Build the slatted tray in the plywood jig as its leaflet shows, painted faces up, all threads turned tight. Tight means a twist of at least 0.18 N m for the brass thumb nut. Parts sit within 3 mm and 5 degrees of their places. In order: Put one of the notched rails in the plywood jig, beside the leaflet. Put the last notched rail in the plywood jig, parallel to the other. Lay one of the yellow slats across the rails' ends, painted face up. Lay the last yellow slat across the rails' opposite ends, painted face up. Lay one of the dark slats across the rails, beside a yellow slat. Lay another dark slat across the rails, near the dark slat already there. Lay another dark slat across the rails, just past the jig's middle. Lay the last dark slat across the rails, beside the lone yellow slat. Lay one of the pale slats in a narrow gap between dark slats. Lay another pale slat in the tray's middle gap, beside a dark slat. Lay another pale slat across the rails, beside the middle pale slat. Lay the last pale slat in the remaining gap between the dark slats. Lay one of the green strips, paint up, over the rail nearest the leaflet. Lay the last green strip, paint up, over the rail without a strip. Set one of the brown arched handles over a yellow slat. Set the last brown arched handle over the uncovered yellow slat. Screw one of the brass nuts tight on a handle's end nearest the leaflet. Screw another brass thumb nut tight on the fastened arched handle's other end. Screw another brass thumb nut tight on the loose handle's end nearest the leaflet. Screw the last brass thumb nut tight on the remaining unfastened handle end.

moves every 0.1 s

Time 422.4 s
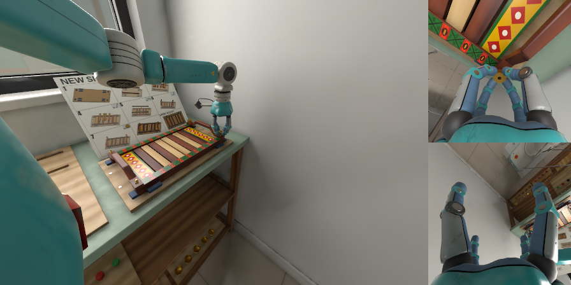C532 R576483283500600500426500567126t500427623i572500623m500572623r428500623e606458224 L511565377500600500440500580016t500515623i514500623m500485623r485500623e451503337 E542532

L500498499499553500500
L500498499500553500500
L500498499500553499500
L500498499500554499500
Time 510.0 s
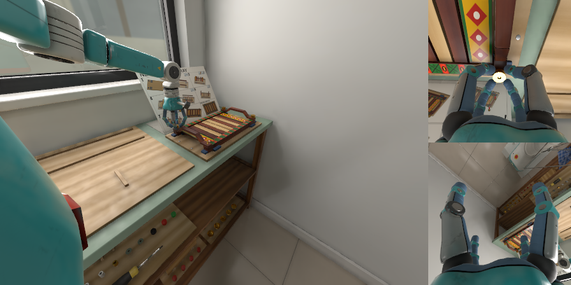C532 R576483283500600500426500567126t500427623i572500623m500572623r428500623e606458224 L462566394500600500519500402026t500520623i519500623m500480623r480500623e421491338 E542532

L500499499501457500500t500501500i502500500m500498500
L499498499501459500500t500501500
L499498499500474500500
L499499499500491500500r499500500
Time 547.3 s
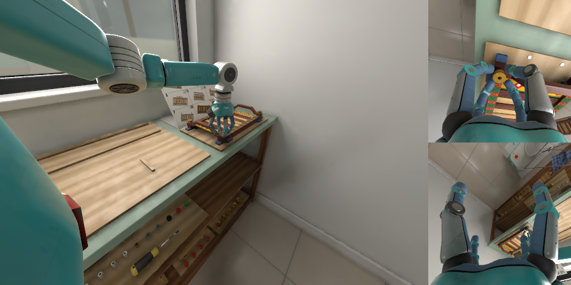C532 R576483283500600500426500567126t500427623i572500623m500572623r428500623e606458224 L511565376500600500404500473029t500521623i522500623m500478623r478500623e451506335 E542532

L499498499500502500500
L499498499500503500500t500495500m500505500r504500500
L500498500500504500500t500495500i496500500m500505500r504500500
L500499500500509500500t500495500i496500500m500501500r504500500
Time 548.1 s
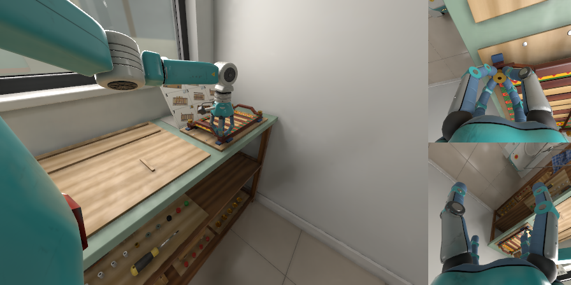C532 R576483283500600500426500567126t500427623i572500623m500572623r428500623e606458224 L511565376500600500404500529017t500515623i515500622m500484623r484500623e451504336 E542532

L499499499499554500500i480500488m500523486r522500486
L500499499500555500500
L500499499500555500500i480500488m500523486
L499498499499555499500t500483490r522500486
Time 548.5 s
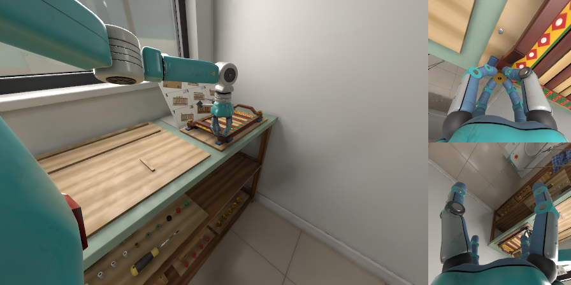C532 R576483283500600500426500567126t500427623i572500623m500572623r428500623e606458224 L512565376500600500454500589016t500515623i515500622m500485623r485500623e451502337 E542532

L499499499499555499500t500481488i477500485m500526483r525500483
L500499499500555500500t500479487i475500484m500528482r527500482
L499499499500555500500t500478486i473500481m500530479r529500480
L499499499499555500500
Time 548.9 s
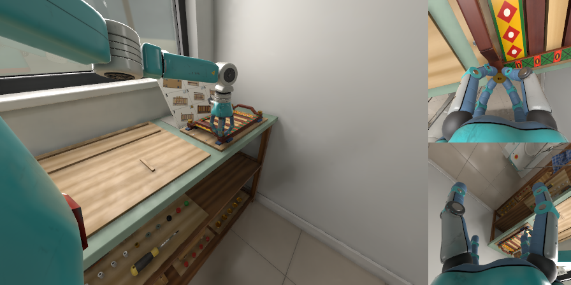C532 R576483283500600500426500567126t500427623i572500623m500572623r428500623e606458224 L511565376500600500533500594016t500514623i514500622m500485623r485500622e451499338 E542532

L499498499499555500500
L499498499499555500500i473500482
L499499499500555499500
L499499499500555499500e499500500
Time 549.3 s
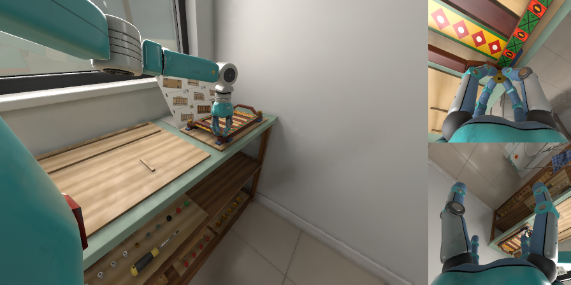C532 R576483283500600500426500567126t500427623i572500623m500572623r428500623e606458224 L512566376500600500591500541016t500514623i514500622m500485623r485500622e451497339 E542532

L499498499499555500500
L499499499499554500500
L499499499500554500500
L499498499500555500500
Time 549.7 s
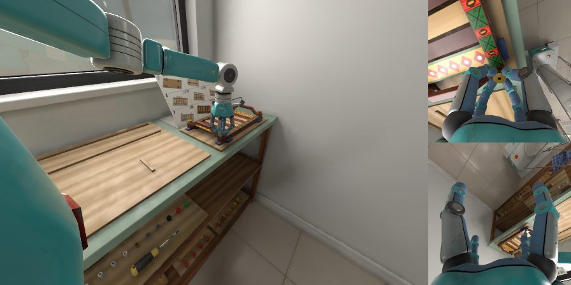C532 R576484283500600500426500567126t500427623i572500623m500572623r428500623e606458224 L512566376500600500596500473016t500514623i514500622m500485623r485500622e451497339 E542532

L499498499499555500500
L498499499499555499500
L498498499500555499500
L499498499500555500500
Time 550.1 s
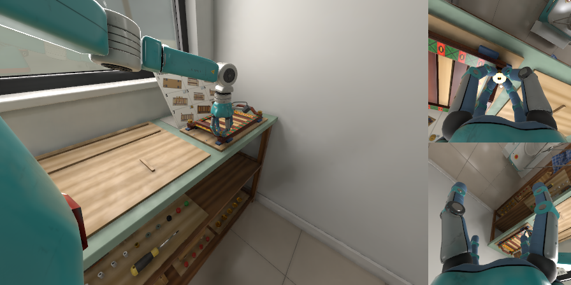C532 R576484283500600500426500567126t500427623i572500623m500572623r428500623e606458224 L512566376500600500537500407016t500514623i515500622m500485623r485500622e451495340 E542532

L499499500499555500500
L499498500499555500500
L499498500500555500500
L499499500500555500500
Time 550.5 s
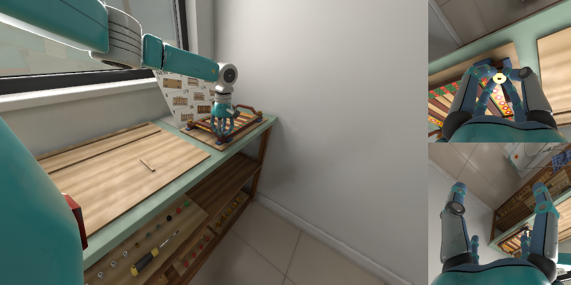C532 R576484283500600500426500567126t500427623i572500623m500572623r428500623e606458224 L512566376500600500459500409016t500514623i515500622m500485623r485500622e451494340 E542532

L499498500500555500500
L499498500500542500500
L499498500500521500500
hold
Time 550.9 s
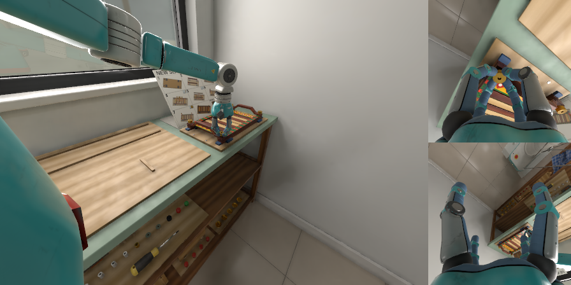C532 R576484283500600500426500567126t500427623i572500623m500572623r428500623e606458224 L511566376500600500421500439016t500514623i515500622m500485623r485500622e451493340 E542532

hold
L499498500500497500500t500483490i479500487m500523486r523500486
L499498500500493500500t500494497i492500496m500509496r508500496
L500498499500484500500t500501500i501500500m500499500r499500500
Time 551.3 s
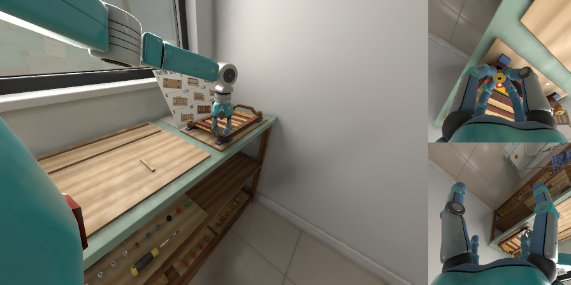C532 R576484283500600500426500567126t500427623i572500623m500572623r428500623e606458224 L511566376500600500423500436017t500515623i515500622m500484623r485500623e451493340 E542532

L500499499500473500500t500502500i502500500m500498500r498500500
L499499500500459500500t500503500i503500500m500497500r497500500e499506498
L499499499501448500500t500504500i504500500m500496500r497500500
L500499499501443500500t500505500i505500500m500496500r496500500
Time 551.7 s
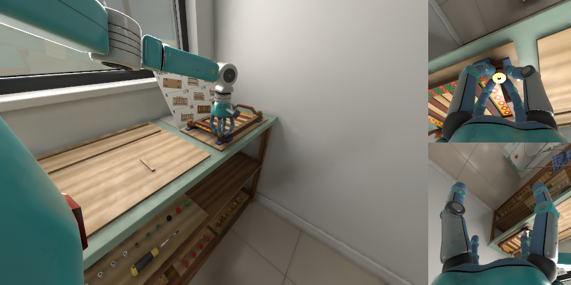C532 R576483283500600500426500567126t500427623i572500623m500572623r428500623e606458224 L511566376500600500480500402025t500519623i519500622m500480623r481500623e451494340 E542532

L500498499501442500500t500503500
L500498499500441500500i501500501
L500498499500441500500i500500501
L499498500501441501500
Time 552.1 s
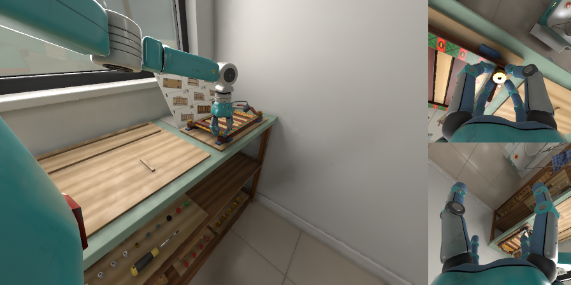C532 R576483283500600500426500567126t500427623i572500623m500572623r428500623e606458224 L512565376500600500561500421030t500521623i522500623m500478623r479500623e451495339 E542532

L499498499501441501500
L500498499501441500500
L500499499501441500500
L499499499501441500500
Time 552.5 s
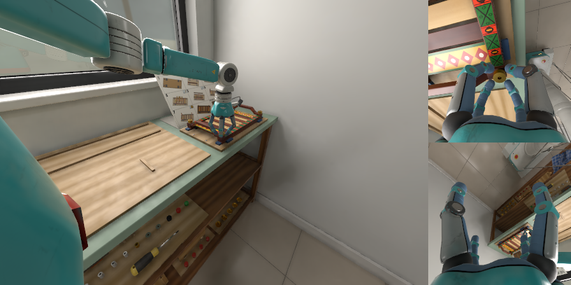C532 R576483283500600500426500567126t500427623i572500623m500572623r428500623e606458224 L512565376500600500599500485030t500521623i522500623m500478623r479500623e451496339 E542532

L499499499501442500500
L499498499501441500500
L500498499500441500500
L500498499500441500500e500508497
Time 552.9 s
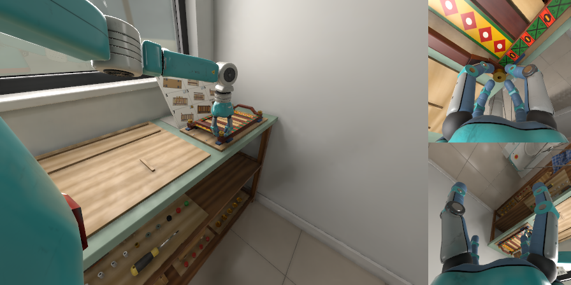C532 R576483283500600500426500567126t500427623i572500623m500572623r428500623e606458224 L512565376500600500575500566030t500521623i522500623m500478623r479500623e451498339 E542532

L499499500501441500500
L499499500501441501500
L500498499501441501500
L500499499500441500500
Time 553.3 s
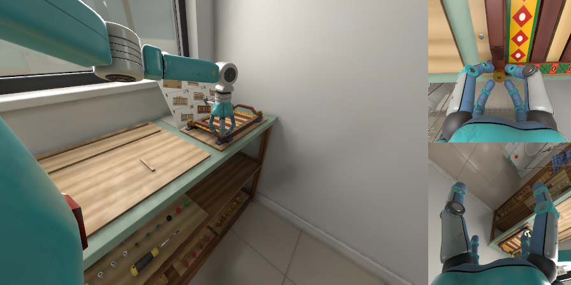C532 R576483283500600500426500567126t500427623i572500623m500572623r428500623e606458224 L512565376500600500498500600030t500521623i522500623m500478623r479500623e451500338 E542532

L499499499500442500500
L499498500501441500500
L500498499501441500500
L499499499501441501500
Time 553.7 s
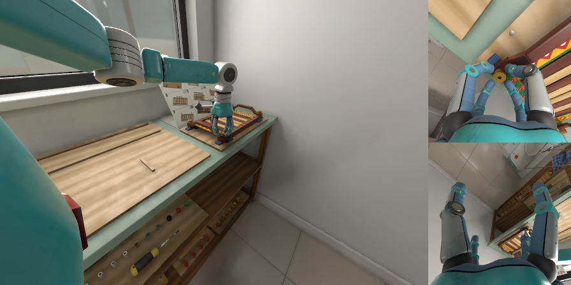C532 R576483283500600500426500567126t500427623i572500623m500572623r428500623e606458224 L512565376500600500416500555030t500521623i522500623m500478623r479500623e451502337 E542532

L499499499500441501500
L500498499500441500500
L500498499501445500500
L499499500501465500500
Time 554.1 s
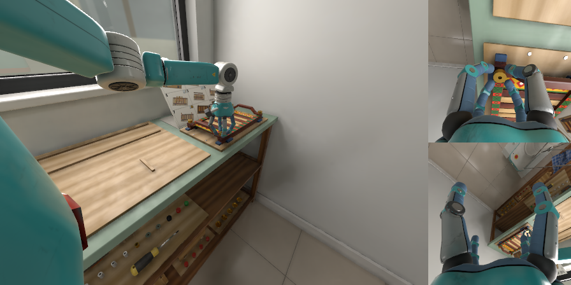C532 R576483283500600500426500567126t500427623i572500623m500572623r428500623e606458224 L512565376500600500403500477030t500521623i522500623m500478623r479500623e451505336 E542532

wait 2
L500498499
hold
L499498499500500500500
Lt500495500i495500500m500505500r504500500
L499498499500501500500
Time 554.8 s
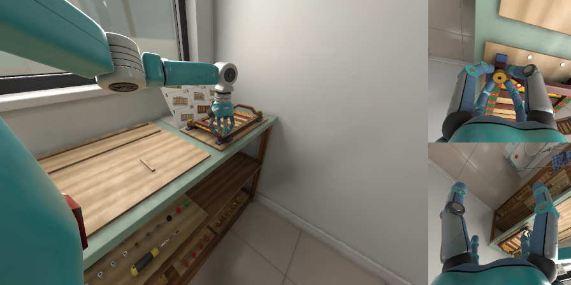C532 R576483283500600500426500567126t500427623i572500623m500572623r428500623e606458224 L511565376500600500404500473028t500520623i521500623m500479623r479500623e451505336 E542532

L500498499500503500500t500495500i494500500m500505500r504500500
L500499499500504500500t500495500i494500500m500505500r505500500
L500499500500509500500t500498500i494500500m500505500
L499499500500518500500t500498499i497500499m500502499r501500500
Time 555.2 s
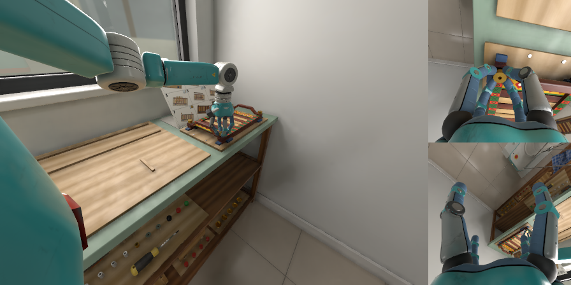C532 R576483283500600500426500567126t500427623i572500623m500572623r428500623e606458224 L512565376500600500402500481020t500516624i516500624m500483624r483500624e451505336 E542532

L499499500500530500500t500490494i486500492m500513493r513500493
L499499500500543500500t500481489i475500483m500524484r524500485
L500499500499552499500t500483490r523500486
L500498500499555499500t500485491i478500486m500522487r521500488
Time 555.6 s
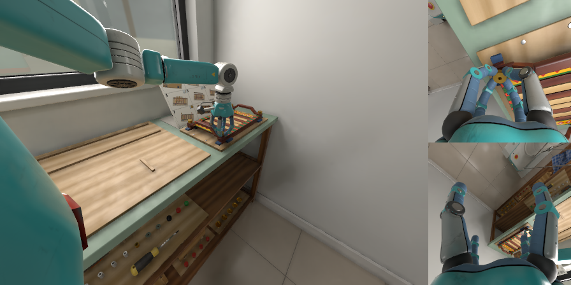C532 R576483283500600500426500567126t500427623i572500623m500572623r428500623e606458224 L511566376500600500404500528016t500515623i514500623m500485623r484500622e451503337 E542532

L500498500500555500500t500483491i476500485m500523486r522500487
L500498499500555500500t500482489i475500483m500525484r524500485e500498501
L500498499500555499500i474500483
L500499499499555499500t500481488i473500481m500527482r526500483
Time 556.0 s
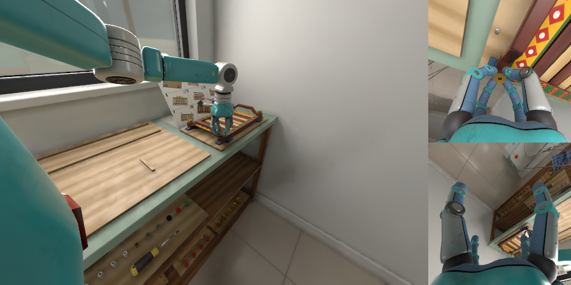C532 R576483283500600500426500567126t500427623i572500623m500572623r428500623e606458224 L511566376500600500464500593016t500515623i514500623m500485622r484500622e451501337 E542532

L500498499499555500500
L500498499500555500500t500480488i472500480r527500482
L500499499500555499500m500528481
L500498499499555499500t500480487i471500479m500529480r528500481
